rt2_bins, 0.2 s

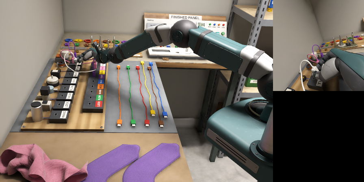R 860 332 79, 44 76 -47, 88 -48 4, 5, tips 16 33 124, 16 61 125, 7 45 62. Base. Camera -304 756 608, 72 -49 -49, -53 -85 6

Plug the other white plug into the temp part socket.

0 133 136 123 128 128 130 255 128 128 128 128 128 128 128 128 128 128 128 128
